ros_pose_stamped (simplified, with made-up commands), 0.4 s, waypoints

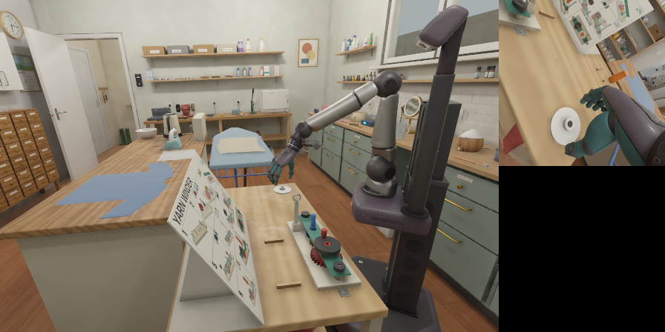R 444 173 56, 12 -7 -99, 46 89 0, 80, tips 15 -1 124, 21 94 126, 4 94 126, -13 95 121, -28 95 107. Base. Camera 132 1104 469, 43 -84 -33, -90 -44 -4
pose: {position: {x: 0.4441, y: 0.1727, z: 0.0562}, orientation: {x: 0.235, y: 0.970, z: -0.018, w: 0.065}}
gripper: {position: 0.0797}
thumb: {thumb_x: 0.0148, thumb_y: -0.0007, thumb_z: 0.1244}
index: {index_x: 0.0214, index_y: 0.0940, index_z: 0.1258}
middle: {middle_x: 0.0037, middle_y: 0.0941, middle_z: 0.1257}
ring: {ring_x: -0.0129, ring_y: 0.0946, ring_z: 0.1211}
little: {little_x: -0.0276, little_y: 0.0949, little_z: 0.1071}
base: {forward: 0.0000, left: 0.0000, turn_left: 0.000}

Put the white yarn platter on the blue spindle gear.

pose: {position: {x: 0.4447, y: 0.1727, z: 0.0518}, orientation: {x: 0.237, y: 0.969, z: -0.017, w: 0.065}}
gripper: {position: 0.0800}
thumb: {thumb_x: 0.0148, thumb_y: -0.0006, thumb_z: 0.1244}
index: {index_x: 0.0214, index_y: 0.0941, index_z: 0.1258}
middle: {middle_x: 0.0037, middle_y: 0.0942, middle_z: 0.1257}
little: {little_x: -0.0275, little_y: 0.0951, little_z: 0.1072}
base: {forward: 0.0000, left: 0.0001, turn_left: 0.000}
